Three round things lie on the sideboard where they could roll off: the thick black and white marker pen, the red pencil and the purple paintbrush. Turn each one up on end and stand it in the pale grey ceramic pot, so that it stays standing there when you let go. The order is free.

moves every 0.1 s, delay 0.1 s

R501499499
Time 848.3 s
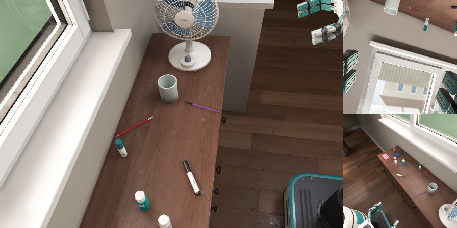C552 R594640432406535497504502400120e668525387

R499500497503497498500
R495502493508493494492
R490505488511491491500
R485507484511490490492
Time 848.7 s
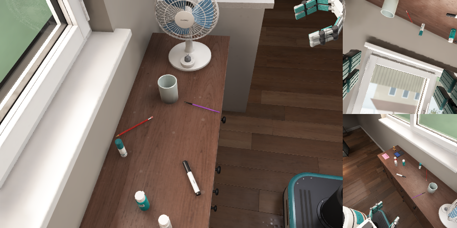C552 R591642429410543493513512402112e669524381

R481508481511489490500
R479509479511489491492
R476510477511490491500
R474512474511490491492
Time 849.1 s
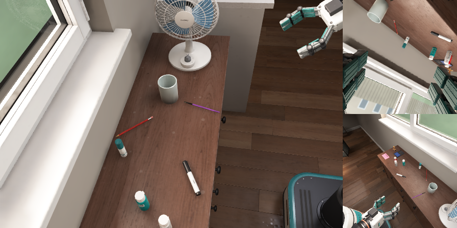C552 R581647420419557488532526409099e669523374

R473513472511489492500
R471514471511489492493
R470516471510489492500
R469517470510488492493
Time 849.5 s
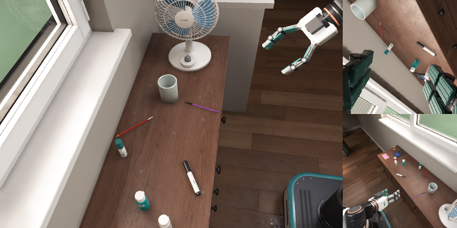C552 R568654407429569486550535421086e664523374

R469518469511488492500
R469519467511489492493
R469521467511489492500
R470522467511489492493
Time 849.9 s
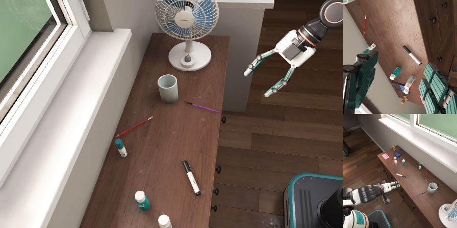C552 R554663392441579488567541438073e652526375

R471523467510489493500
R471524467510488493492
R472524468510488493500
R473525468510489493493
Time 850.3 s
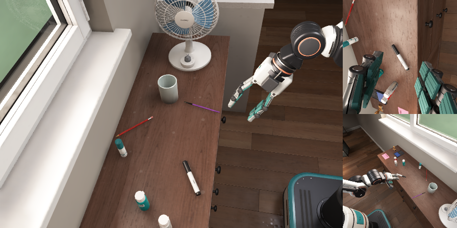C552 R541675377451587493581542459059e634531372

R474526468510489493500
R475527468510489493500
R475528469511489494500
R476529469511489494500
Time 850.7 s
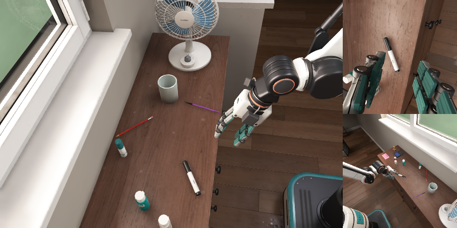C552 R529688363461592501590539480053e617540363

R477529470511489494500
R477529470511489494500
R478529472511489494500
R479529474512489494500
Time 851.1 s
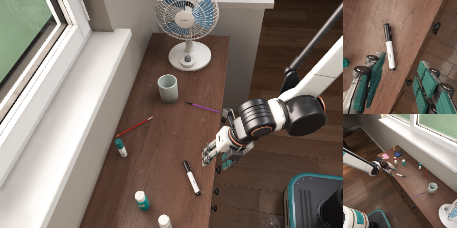C552 R519702349468594512595532503053e602554352

R481527477512488494500
R484525481512489494500
R487522487512489494500
R491518493512489495500
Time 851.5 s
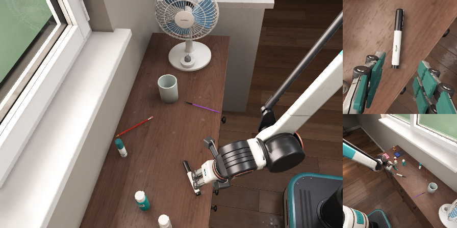C552 R510715339474593527594519527053e593568342

R495511497509492497500
R499503499504497499500
R501499501
R501498501500500500500
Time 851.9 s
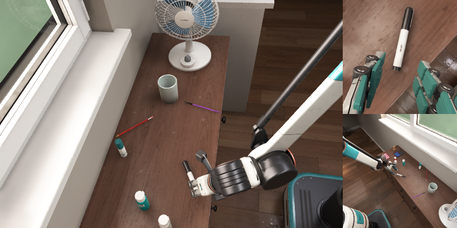C552 R509717339474591532593515533053e590572339

hold
R499504502
R497511505500500500479
R495517508
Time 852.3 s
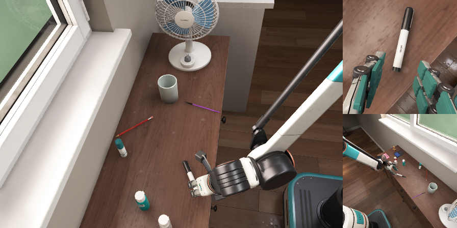C552 R509720339474591532593515533053e589575339

R494521509
R495518508
R497510506
R499505504
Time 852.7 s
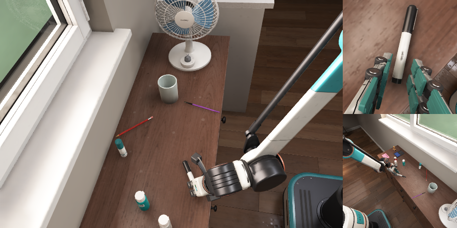C552 R506728343474591532593515533032e585582340

R500503502
R501502501
R501501501500500500468
R500501501
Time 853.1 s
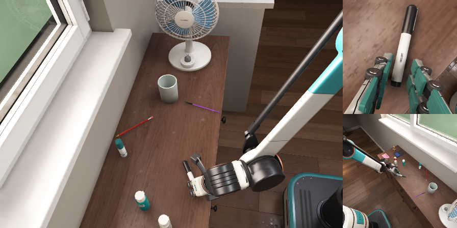C552 R506729343475591532593514533032e584583340

hold
hold
hold
hold
hold
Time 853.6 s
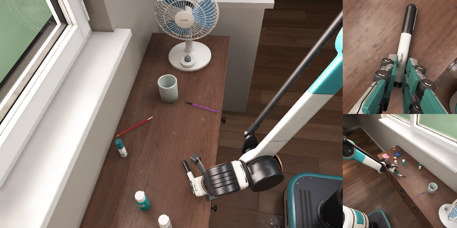C552 R506729343474591532593514533016e584583340

hold
R498490504498503502500
R495479508495506504500
R492474513492509505500
R490474518490512506500
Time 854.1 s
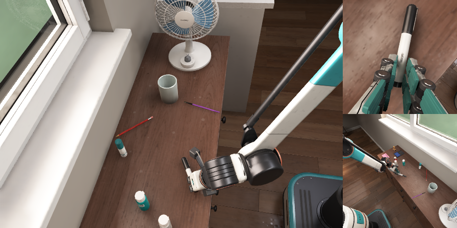C552 R503722346473592528595520524016e586577344

R488474523490513507500
R487475526490513507500
R487475529489513507500
R488475532489513507500
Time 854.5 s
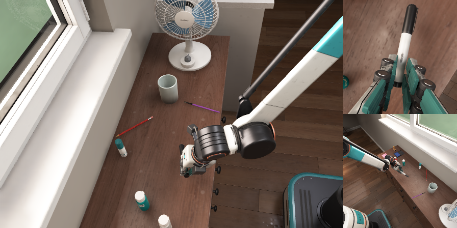C552 R496712357469593518595531500016e589569355

R488475534490513507500
R487474535490513507500
R487474536489513506500
R488475538489513506500
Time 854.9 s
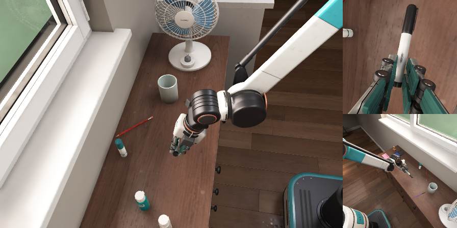C552 R490701372464593509589537475016e593562366

R488475539490513507500
R488475538490513507500
R488475538490513507500
R489476539489513507500
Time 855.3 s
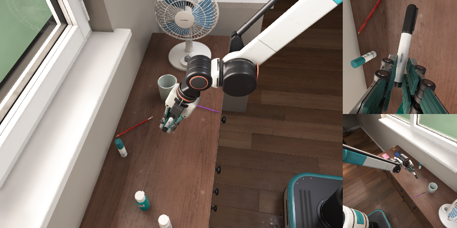C552 R483690389457590502578539451016e597559376

R489477540489513506500
R489478541490513506500
R489481540490513506500
R489482540489513507500
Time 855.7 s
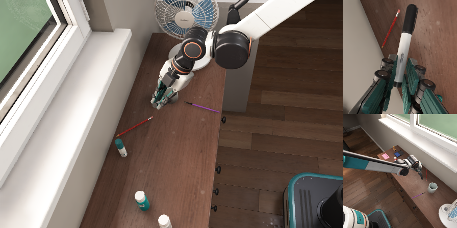C552 R477681407449586496563534430016e600558385

R490484540489513507500
R491487541489513506500
R492489540490514506500
R493491539490514506500
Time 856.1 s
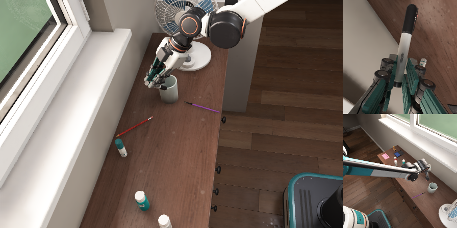C552 R472676425441580493544525414016e601560394

R494494537489513506500
R495496536489513506500
R497498534490513506500
R500500530490513506500
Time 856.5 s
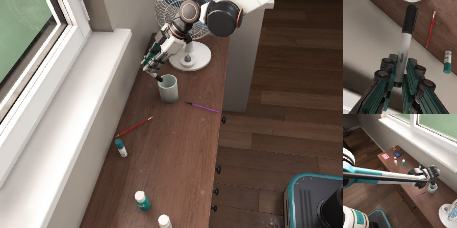C552 R469674441433574492524512404016e600565402

R502502525489513505500
R504502520490513505500
R503501510494508503500
R502499502
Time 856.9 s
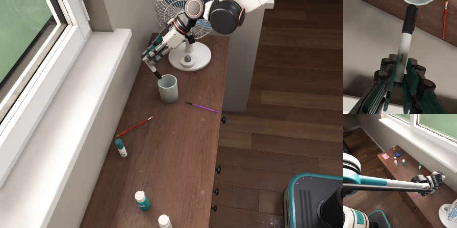C552 R469676450427569494507498400016e600567406

R501498499
hold
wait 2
R501497499
R501497498
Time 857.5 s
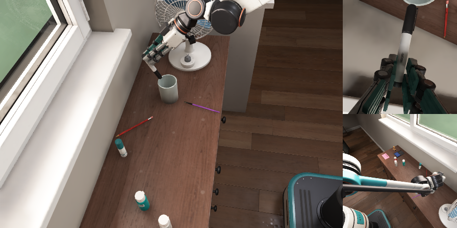C552 R469675450428569494507499400016e601567406

hold
R501498499
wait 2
R505510500
R510523500
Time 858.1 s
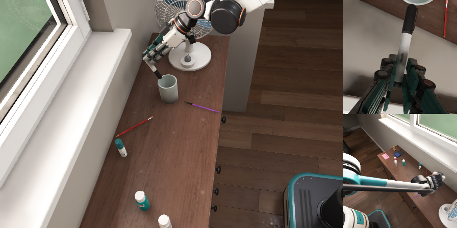C552 R470676449428569494507499400016e600568407

R513533500
R516539500
R517540500
R516537500
